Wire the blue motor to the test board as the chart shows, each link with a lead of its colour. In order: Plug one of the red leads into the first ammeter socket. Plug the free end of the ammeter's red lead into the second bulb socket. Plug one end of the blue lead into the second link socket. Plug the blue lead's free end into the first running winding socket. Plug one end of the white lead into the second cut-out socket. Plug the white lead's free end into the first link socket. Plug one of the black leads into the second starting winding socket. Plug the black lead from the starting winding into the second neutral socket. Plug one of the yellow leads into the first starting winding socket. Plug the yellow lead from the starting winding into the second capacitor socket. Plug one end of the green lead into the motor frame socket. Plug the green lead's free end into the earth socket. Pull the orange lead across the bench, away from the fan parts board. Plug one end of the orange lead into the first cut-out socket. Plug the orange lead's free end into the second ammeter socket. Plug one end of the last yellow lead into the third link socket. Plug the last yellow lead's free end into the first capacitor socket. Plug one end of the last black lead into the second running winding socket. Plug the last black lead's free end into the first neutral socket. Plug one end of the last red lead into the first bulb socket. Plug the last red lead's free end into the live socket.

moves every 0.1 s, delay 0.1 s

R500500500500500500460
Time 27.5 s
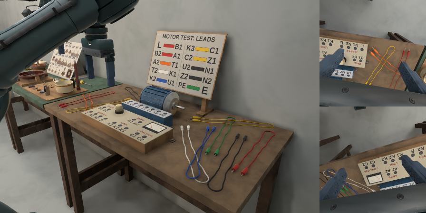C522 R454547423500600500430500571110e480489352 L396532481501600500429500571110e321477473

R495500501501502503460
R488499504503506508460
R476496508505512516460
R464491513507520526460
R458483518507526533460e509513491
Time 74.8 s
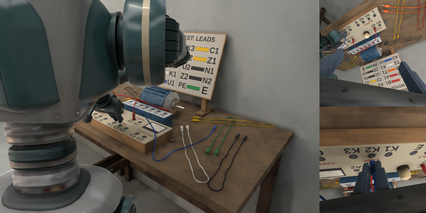C522 R460596455527580554410501543011e514528444 L400515467542586530483475595110e319491409

R500507500
R501509500
R501511500
R501512500
R501514500
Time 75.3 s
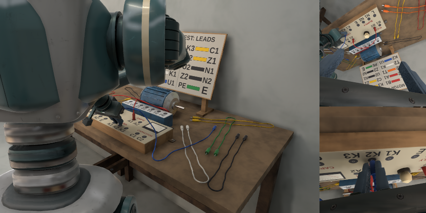C522 R460598455527579555410501543011e514529444 L400515467542586530483474595110e319491409

R501514500
R501514500
R501513499
R501508499e501499500
R500504499
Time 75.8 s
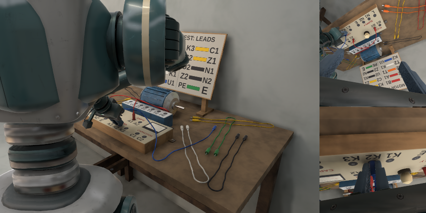C522 R460599455528578556410501544011e513530444 L400515466542586530483474595110e319491409

R500502499
R500500499
hold
hold
R500500499499500500510
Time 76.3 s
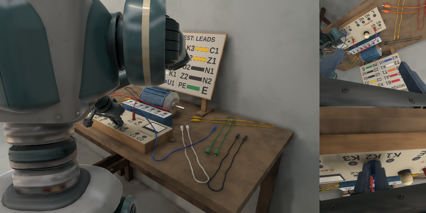C522 R460599455527580554410501543011e513529444 L400515467542586530483475595110e319491409

R500500499499500500509
hold
hold
R499497498
R498493495
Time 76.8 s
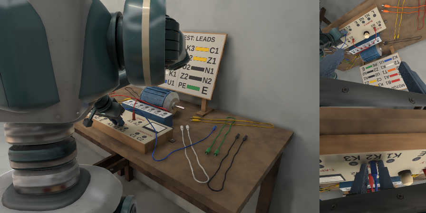C522 R460599455527580553410501543020e514529444 L400515467542586530483475595110e319491409

R496486491
R494476488
R496468490500497498500e495477506
R502463496498493495500e494458507
R511465503496487490500e500445505
